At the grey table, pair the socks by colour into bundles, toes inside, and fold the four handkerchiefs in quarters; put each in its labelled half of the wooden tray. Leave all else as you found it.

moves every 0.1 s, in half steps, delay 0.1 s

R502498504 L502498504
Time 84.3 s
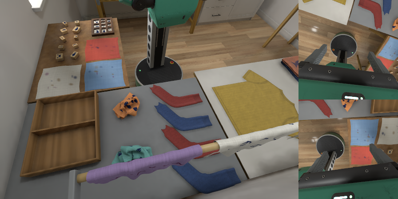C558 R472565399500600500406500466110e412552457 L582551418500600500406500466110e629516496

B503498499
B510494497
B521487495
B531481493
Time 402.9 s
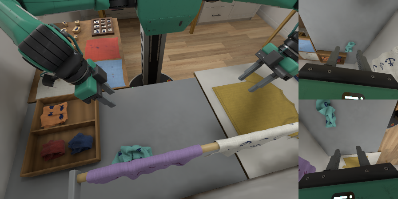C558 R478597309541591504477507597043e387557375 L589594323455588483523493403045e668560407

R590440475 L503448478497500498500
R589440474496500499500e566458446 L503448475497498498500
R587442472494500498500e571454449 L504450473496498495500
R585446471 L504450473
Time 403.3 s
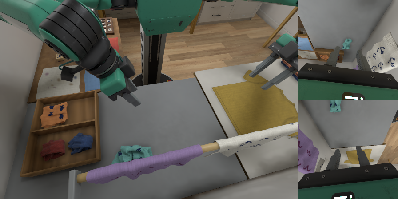C558 R498584303542591501476510597043e400549363 L590583317457588481524491403045e665555404

R584450470497500498500 L504454473497500498500
R583456467494500498500 L503458471495500497500
R581462466 L504464466
R580466465497500498500 L506468463497500498500
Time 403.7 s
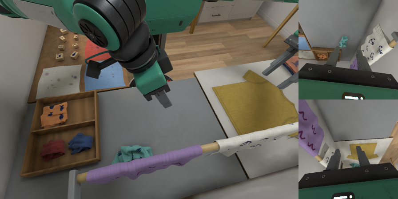C558 R517574296543590499476513596043e417541353 L591573310460589479524488404045e660550400

R580468461495500497500 L507472458495500497500
R580472458494502498500e591480470 L507474451495500497500
R577476456494502498500 L507476447497500498500
R565480455496500499500 L509484445497498498500
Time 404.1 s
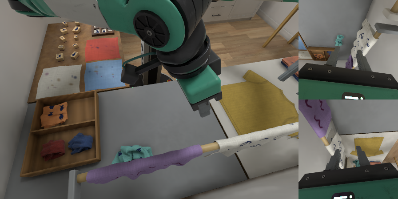C558 R535568287544590496477515596043e435537346 L593567300461589477523485404045e653547394

R549490456 L509492448
R536498459497500501500 L508500452498500499500
R526508462 L506506456
R519514465 L506516460
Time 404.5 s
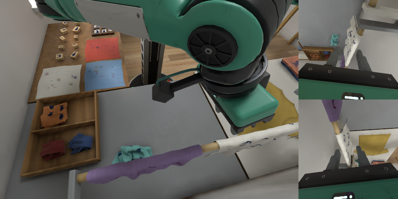C558 R546566277544590495477517596043e452536343 L595566288462589476523484404045e644546387

R514518469 L507520466
R508514481 L504512481
L501502496
hold
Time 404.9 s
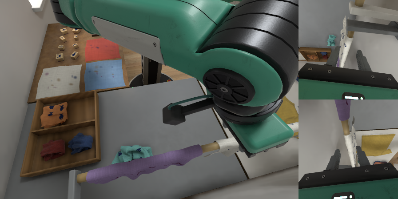C558 R549570271544590495477517596043e460539341 L596570281462589476523484404045e638547382

hold
hold
L499500502
R497500501
